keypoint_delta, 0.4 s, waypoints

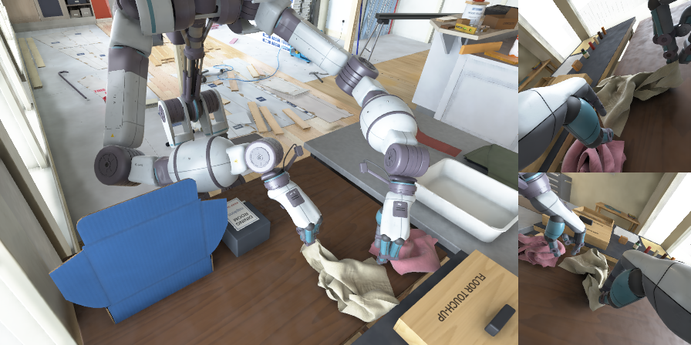R 143 639 545, 20 98 2, 49 -8 -87, 0, tips 20 49 154, 25 66 155, 9 55 84. L 343 673 533, 0 100 0, 17 0 99, 18, tips 21 -31 153, 23 -85 155, 9 -55 93. Base. Camera 736, 2 61 79, 100 -3 0

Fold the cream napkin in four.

R500500500t502508498i501493498m500500500 L494528491501500496502500505t500499500i500501500m499500500 B500500500
